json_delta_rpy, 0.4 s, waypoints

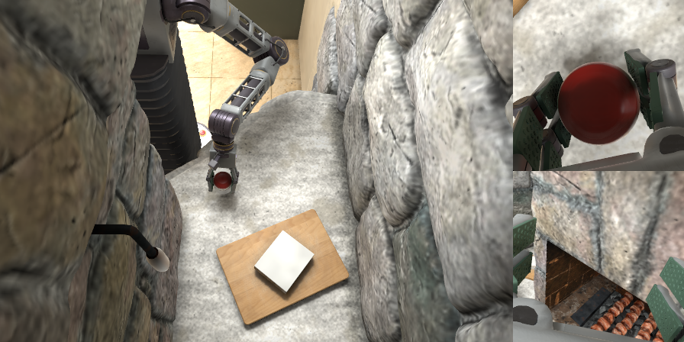R 302 -280 706, 82 57 -11, 56 -82 -8, 112. L 482 338 75, 47 -5 -88, -10 -100 0, 61. Camera 993 412 1245, -43 3 -90, 1 100 3

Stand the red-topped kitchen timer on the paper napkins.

{"right": {"position": {"x": 0.1, "y": -0.2, "z": -0.1}}, "left": {"position": {"x": 60.5, "y": 46.1, "z": 46.7}, "rotation": {"roll": -0.2, "pitch": 0.1, "yaw": -4.6}, "grip": 0.46}}
